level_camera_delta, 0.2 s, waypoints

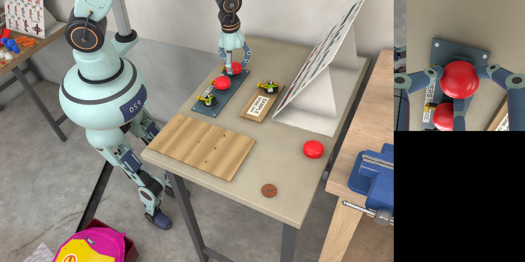R 27 702 975, 0 100 0, 67 0 -74, 52, tips 0 -33 147, 30 17 147, -30 17 147. Base. Camera 744, -11 72 68, 99 16 0

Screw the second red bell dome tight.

R501500499499557500485t500511497i485493495m514492495
